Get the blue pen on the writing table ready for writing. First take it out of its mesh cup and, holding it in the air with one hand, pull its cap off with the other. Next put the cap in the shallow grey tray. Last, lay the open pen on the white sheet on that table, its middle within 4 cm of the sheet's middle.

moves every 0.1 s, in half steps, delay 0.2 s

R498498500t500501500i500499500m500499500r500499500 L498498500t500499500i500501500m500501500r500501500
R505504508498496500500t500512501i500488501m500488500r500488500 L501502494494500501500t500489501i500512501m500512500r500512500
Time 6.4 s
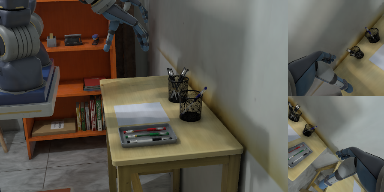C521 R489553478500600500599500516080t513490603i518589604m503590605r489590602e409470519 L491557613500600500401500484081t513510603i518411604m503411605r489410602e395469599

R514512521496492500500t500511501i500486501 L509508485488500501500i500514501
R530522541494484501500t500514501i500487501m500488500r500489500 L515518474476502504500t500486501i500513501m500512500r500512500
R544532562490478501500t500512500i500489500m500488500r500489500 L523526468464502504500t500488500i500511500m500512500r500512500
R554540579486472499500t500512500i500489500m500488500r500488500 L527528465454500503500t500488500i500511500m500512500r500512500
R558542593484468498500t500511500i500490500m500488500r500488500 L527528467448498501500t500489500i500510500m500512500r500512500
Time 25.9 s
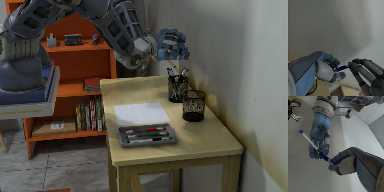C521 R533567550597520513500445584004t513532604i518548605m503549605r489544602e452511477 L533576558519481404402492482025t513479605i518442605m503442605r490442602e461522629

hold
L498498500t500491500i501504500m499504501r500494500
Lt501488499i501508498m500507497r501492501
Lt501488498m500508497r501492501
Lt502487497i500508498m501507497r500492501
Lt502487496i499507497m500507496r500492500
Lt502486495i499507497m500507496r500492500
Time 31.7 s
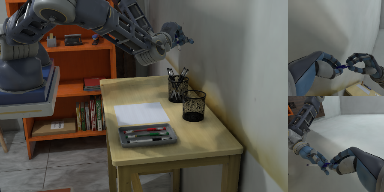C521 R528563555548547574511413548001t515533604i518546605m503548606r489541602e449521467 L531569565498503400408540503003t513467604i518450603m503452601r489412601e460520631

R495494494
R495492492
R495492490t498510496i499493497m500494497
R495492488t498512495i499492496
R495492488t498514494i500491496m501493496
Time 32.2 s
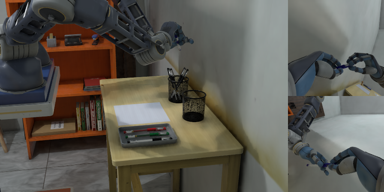C521 R528562554547548574511413548001t515533604i518546605m503548606r489541602e448520467 L531569564498503400408540503004t514467604i518450603m503452601r489412601e460519631

Ri500492497
hold
Ri499496499m500492496
hold
Rt499509497i500497499m500493497 Lr499493498
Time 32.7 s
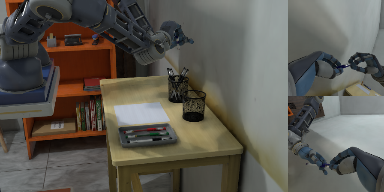C521 R528562553547547574511413548000t514535603i518542604m504548605r489541602e447519467 L531569565498503400408540503003t514466604i518449603m503452601r489412601e460519631

Rt500503499i500499499m501498499
Rt500498500i500501500m501501500r500501500
Rt500496500i500503500m501503500r500504500 Lr500496499
Rt500495500i500506500m501505500r500506500
Rt500489501i500513501m500509500r500513500 Lr500497500
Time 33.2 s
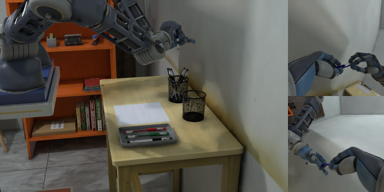C521 R528562553547547574511413548000t514534604i518542604m503549606r489541602e447519467 L531569565498503400408540503003t515466604i519449603m503452601r489405599e460519631

R498498500i500512501m500507500 L498498498
Rt499493501r500508500
Ri500504500r500505500
hold
Rt500499500
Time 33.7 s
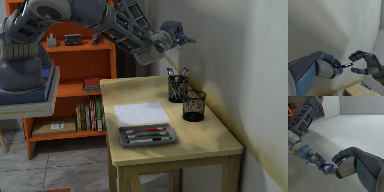C521 R528562552548547574511413548022t513522605i518556605m503558606r489555602e447519467 L531569565498503400408540503003t515466604i518449603m503452601r489402599e460520631

Rr500501500
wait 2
Re500508496
R500500504503504508500
R501502508504508516500
R501506512504512524500
R503508512507514527500
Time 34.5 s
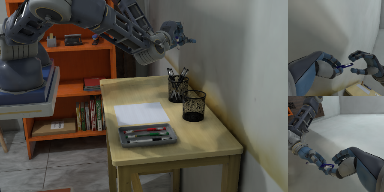C521 R528562553547548574513413548024t513521605i518557605m503558606r489558602e447520466 L531569565498503400408540503003t515466604i518449603m503452601r489402599e460520631

R503506510506512523500
R501504508504510518500
R501500506
R498498502500502504500
R498498500
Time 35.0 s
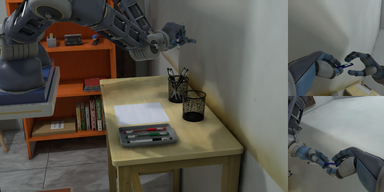C521 R529564555544554572536416541024t513521605i518557605m503558606r489558602e447518467 L531569565498503400408540503003t515466604i518449603m503452601r489402599e460520631

hold
Rt501507500i500495501m500494500
Rt502516497i501495500m500492498
Rt502517497m500492498
Rt502517495i500495500m500492497
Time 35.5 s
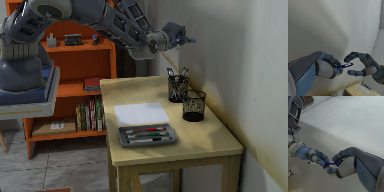C521 R529564556544555571538417540018t513524605i518555606m503555606r489558602e447518467 L531569565498503400408540503003t515466604i518449603m503452601r489402599e460520631

Rt502516495i500495500m500493498
Rt502517493m500492497
Rt501519491i499495500
Rt500520489i499496500
Rt499521488
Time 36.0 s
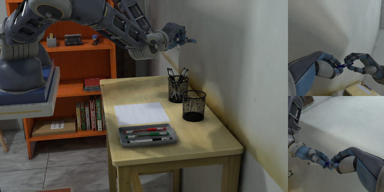C521 R529564555544555571538417540000t516539602i519552606m503551605r489558602e447518467 L531569565498503400408540503003t515466603i518448603m503452601r489402599e460520631

Rt499521486i499492498
Rt498521485
hold
hold
R498496498 Lr500497499
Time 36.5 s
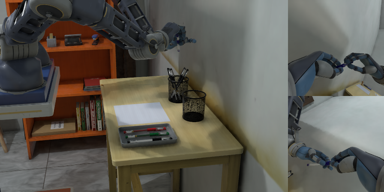C521 R529564556544555571538417540000t517543601i518554608m502553605r489558602e447518467 L531569565498503400408540503003t516465603i518448604m503453601r489402599e460520631

R497496494
R495494492
R495494492
R495494492
R497494490
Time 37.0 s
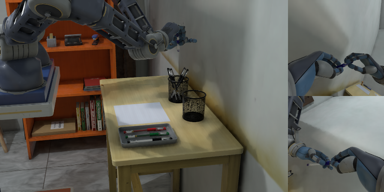C521 R529564555544555571538417541000t516544600i518555608m502554606r489558602e446518467 L531569564498503400408540503003t516465603i519448604m503452602r488399598e460520631

R497494492
hold
hold
hold
R498496500t498485506m502493499r500495500
